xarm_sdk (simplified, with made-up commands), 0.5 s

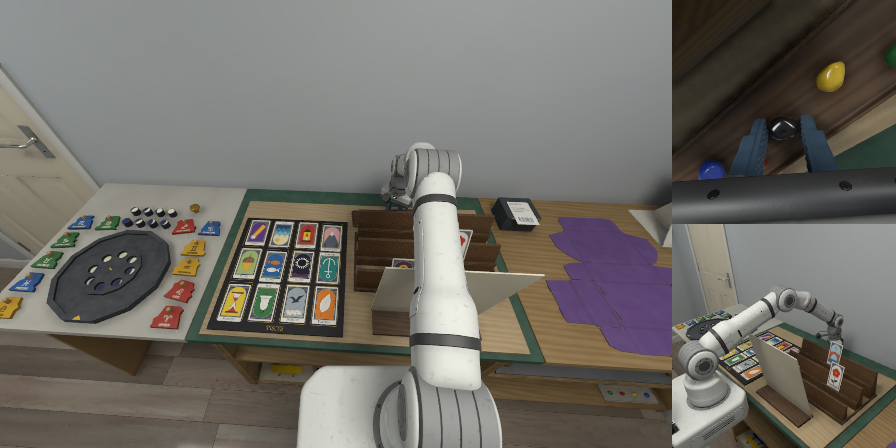R 748 -72 31, -1 0 -100, 55 83 0, 30. Base. Head 0 48. Camera 3 150 803, 67 0 -74, 0 -100 0
arm.set_servo_cartesian([747.6, -71.8, 30.9, -179.8, -0.7, 146.4])
arm.set_gripper_position(232)
base.move(0.0, 0.0, 0.0)
head.move(-0.1, 48.0)

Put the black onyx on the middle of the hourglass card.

arm.set_servo_cartesian([747.1, -71.7, 36.5, -179.8, -0.7, 146.4])
arm.set_gripper_position(98)
base.move(0.2, 0.0, 0.0)
head.move(0.1, 47.9)
